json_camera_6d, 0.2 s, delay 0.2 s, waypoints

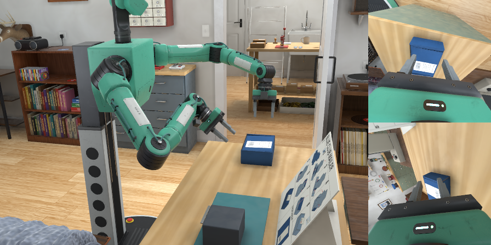R 192 56 1609, 76 65 0, -58 69 43, 40. L 384 -36 1823, -3 100 8, 96 5 -27, 70. Base. Camera 1563, -4 -95 -32
{"right": {"position": [0.192, 0.056, 1.609], "rotation": [-0.279, 0.321, -0.905, -0.585, 0.690, 0.426], "gripper": 0.040}, "left": {"position": [0.384, -0.036, 1.823], "rotation": [0.276, -0.068, 0.959, 0.961, 0.052, -0.273], "gripper": 0.070}, "base": [0.000, 0.000, 0.000]}

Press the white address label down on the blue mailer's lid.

{"done": true}
